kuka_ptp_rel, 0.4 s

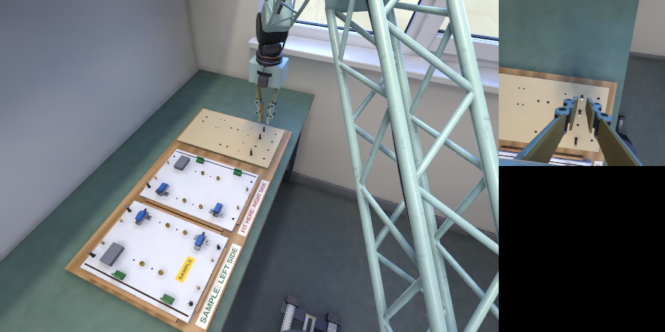R joints -31 50 82 1 49 31, 799 473 112, -2 0 -100, -1 -100 0, 22. Torso joints 126. Camera 51 238 750, 58 24 -78, 38 -93 0

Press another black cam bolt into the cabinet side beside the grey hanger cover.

PTP_REL {A1 0.15, A2 0.81, A3 0.03, A4 0.05, A5 -0.82, A6 -0.18}
